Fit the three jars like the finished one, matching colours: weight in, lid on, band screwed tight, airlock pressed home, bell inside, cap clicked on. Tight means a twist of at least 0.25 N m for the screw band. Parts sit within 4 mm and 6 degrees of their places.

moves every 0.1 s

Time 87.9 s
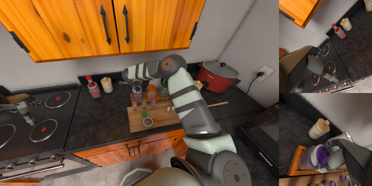C547 R496631384500600501535499594066t509502604i523580605m507581605r492536547e529546323 L402578301501600500543500410081t513510603i518411604m503411605r489410602e407514210

Rt498499500
Rt498499500
Ri499500500m500501500
R502498499499500500500t499498500i500502500m500503500
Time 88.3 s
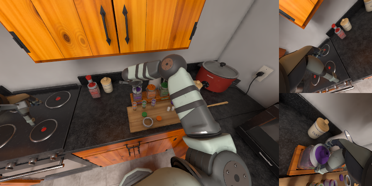C547 R496631385500600501536499593070t507500604i523582605m508583605r492536547e529546323 L402578301501600501543500410081t513510603i518411604m503411605r489410602e406514210

R501492499499496500500t501492499i499506500m499507500r500499502
R501484499500491500500t504489499i498507499r500499504
R501477497501486500500t505491499m498504500r500500505
R502473494500483500500r500499505
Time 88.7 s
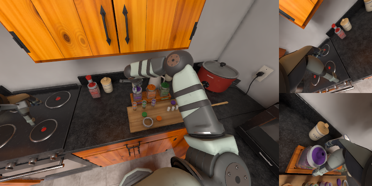C547 R496625384500600500524500597081t509490603i521589604m507590605r492535550e534541322 L402578301501600500543500410081t513510603i518411604m503411605r489410602e406514210

R505474488500482500500t503499500i499500500r500499504
R508480482500482500500r500499503
R509490477500481500500r500500502
R510499474500482501500
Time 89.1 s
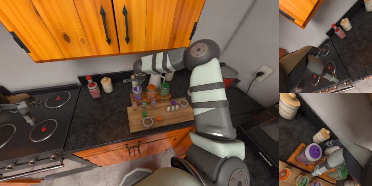C547 R499617377501600500496500600081t512489603i520589604m506590605r492534555e547532318 L402578301501600501543500410081t513510603i518411604m503411605r489410602e406514211

R511506473500482501500
R510509473500482500500
R510510473500482500500
R510510474500482500500e532509498
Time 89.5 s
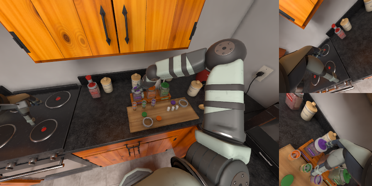C547 R502620367500600500473500596081t512489603i520589604m506590605r492534555e562532316 L402578301501600500543500410081t513510603i518411604m503411605r489410602e406514211

R510511474500482500500e531512498
R510511474500482500500e530512496
R510511473500482500500e529513495
R510511473500482500500e528514494
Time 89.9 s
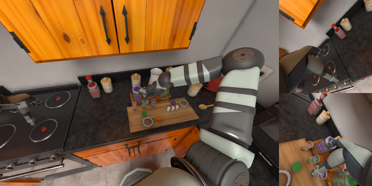C547 R506625356500600501447499585081t512489603i520589604m506590605r492534555e576538314 L402578301501600500543500410081t513510603i518411604m503411605r489410602e406514211

R510510474500482500500e527516493
R510510474500482500500e525518493
R510512474500482499500e524518493
R510514475500483499500
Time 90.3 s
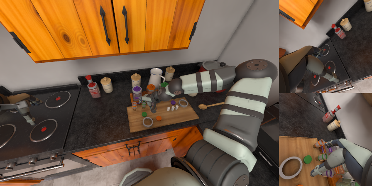C547 R510630344500600500426500567081t512489603i520589604m506590605r492534555e588545310 L402578301501600500543500410081t513510603i518411604m503411605r489410602e406514211

R509519476500486500500
R508525477500490500500
R507534480500495500500
R505540485
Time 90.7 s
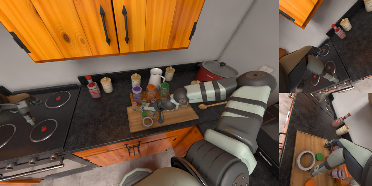C547 R514642333500600501415500552081t512489603i520589604m506590605r492534555e593554310 L402578301501600501543500410081t513510603i518411604m503411605r489410602e406514211

R503534491
R501522497
R500510499
hold
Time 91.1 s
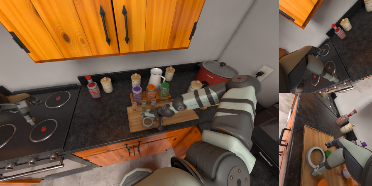C547 R515653331500600500415500552081t512489603i520589604m506590605r492534555e592560313 L402578301501600500543500410081t513510603i518411604m503411605r489410602e406514211

hold
hold
hold
hold
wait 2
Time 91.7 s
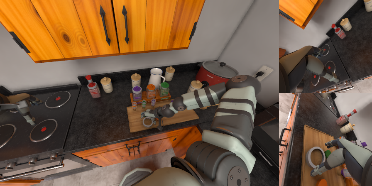C547 R515653331500600500415500552081t512489603i520589604m506590605r492534555e592560313 L402578301501600500543500410081t513510603i518411604m503411605r489410602e406514211

R499499499
hold
R500499499
hold
R501504499t500503501i500493501m500496500
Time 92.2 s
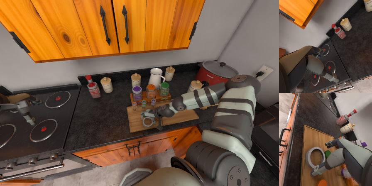C547 R515653331500600500415500552081t512489603i520589604m506590605r492534555e591560313 L402578301501600500543500410081t513510603i518411604m503411605r489410602e406514211

R501511499t500505501i500492501m500495500
R501515500i500493501m500495500
R500514500t500504501i500495500m500495500
R500510499t500505500i500495500m500495500
